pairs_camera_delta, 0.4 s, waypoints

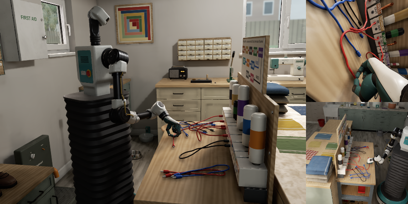R 137 227 1633, -2 95 -30, 99 -2 -11, 0, tips 17 36 107, 19 50 109, 7 45 63, -10 43 56, -22 42 51. Base. Camera 593, -4 -97 -22

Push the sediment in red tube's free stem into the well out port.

position x=+1 y=+0 z=+1 grip=+1 thumb thumb_x=+1 thumb_y=+7 thumb_z=-4 index index_x=+1 index_y=-3 index_z=-6 middle middle_x=-1 middle_y=+0 middle_z=+4 ring ring_x=+0 ring_y=-1 ring_z=+2 little little_x=+0 little_y=+0 little_z=+2 | base forward=+0 left=+0 turn_left=+0.0
